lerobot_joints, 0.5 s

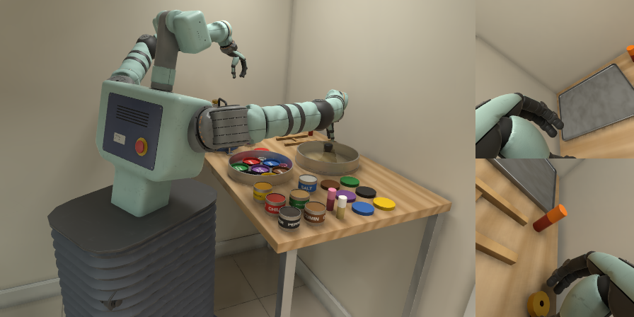R joints 95 47 -75 46 107 -56 0, 768 -243 26, 9 -15 -99, 86 52 0, 38, tips 13 14 105, 20 64 105, 6 65 105. L joints 123 61 -81 83 113 -88 72, 646 156 246, -1 0 -100, -100 9 1, 34, tips 13 -16 105, 20 -63 105, 6 -62 106. Torso joints 149. Base. Camera -576 -786 503, 73 56 -38, 62 -79 3
{"right_j1.pos": 95.1, "right_j2.pos": 46.6, "right_j3.pos": -75.4, "right_j4.pos": 45.5, "right_j5.pos": 107.5, "right_j6.pos": -56.1, "right_j7.pos": -0.4, "right_grip.pos": 47, "right_thumb_x.pos": 12.6, "right_thumb_y.pos": 14.2, "right_thumb_z.pos": 104.6, "right_index_x.pos": 20.0, "right_index_y.pos": 64.5, "right_index_z.pos": 104.9, "right_middle_x.pos": 5.8, "right_middle_y.pos": 64.8, "right_middle_z.pos": 104.9, "left_j1.pos": 122.6, "left_j2.pos": 61.1, "left_j3.pos": -81.0, "left_j4.pos": 82.5, "left_j5.pos": 112.9, "left_j6.pos": -88.5, "left_j7.pos": 72.0, "left_grip.pos": 42, "left_thumb_x.pos": 12.7, "left_thumb_y.pos": -15.9, "left_thumb_z.pos": 104.8, "left_index_x.pos": 20.0, "left_index_y.pos": -62.6, "left_index_z.pos": 105.4, "left_middle_x.pos": 5.8, "left_middle_y.pos": -62.5, "left_middle_z.pos": 105.7, "t1.pos": 149.0, "forward.pos": 0.0, "left.pos": 0.0, "turn_left.pos": 0.0}

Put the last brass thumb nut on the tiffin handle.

{"right_j1.pos": 95.1, "right_j2.pos": 46.4, "right_j3.pos": -78.6, "right_j4.pos": 45.2, "right_j5.pos": 109.1, "right_j6.pos": -53.3, "right_j7.pos": -1.5, "right_grip.pos": 47, "right_thumb_x.pos": 12.7, "right_thumb_y.pos": 14.0, "right_thumb_z.pos": 104.6, "right_index_x.pos": 19.9, "right_index_y.pos": 64.5, "right_index_z.pos": 104.9, "right_middle_x.pos": 5.7, "right_middle_y.pos": 64.9, "right_middle_z.pos": 104.9, "left_j1.pos": 122.7, "left_j2.pos": 61.1, "left_j3.pos": -81.0, "left_j4.pos": 82.5, "left_j5.pos": 112.9, "left_j6.pos": -88.5, "left_j7.pos": 72.0, "left_grip.pos": 43, "left_thumb_x.pos": 12.9, "left_thumb_y.pos": -15.2, "left_thumb_z.pos": 104.8, "left_index_x.pos": 20.0, "left_index_y.pos": -62.6, "left_index_z.pos": 105.4, "left_middle_x.pos": 5.8, "left_middle_y.pos": -62.5, "left_middle_z.pos": 105.7, "t1.pos": 148.8, "forward.pos": 0.1, "left.pos": 0.0, "turn_left.pos": 0.0}
